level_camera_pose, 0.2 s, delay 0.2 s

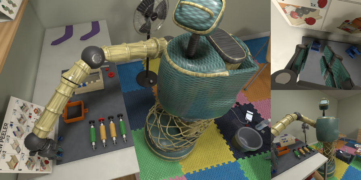R -497 950 241, 1 100 -1, -9 1 100, 35. Base. Camera 1012, -3 81 59, 100 4 0
R376738310501600499491501600035 B500500500

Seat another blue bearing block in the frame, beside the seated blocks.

R375742310
